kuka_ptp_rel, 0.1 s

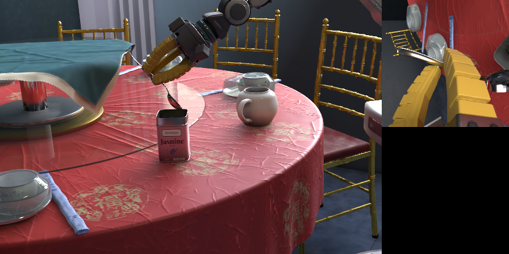R joints 3 38 88 -3 67, 733 -36 977, 83 -5 -55, -53 -36 -77, 13. Torso joints 399. Camera 915 1210 1254, -20 -93 -31, -97 23 -5

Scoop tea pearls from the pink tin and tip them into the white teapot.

PTP_REL {A1 0.40, A2 0.04, A3 1.67, A4 -4.17, A5 -2.52}
GRIP(9.5)
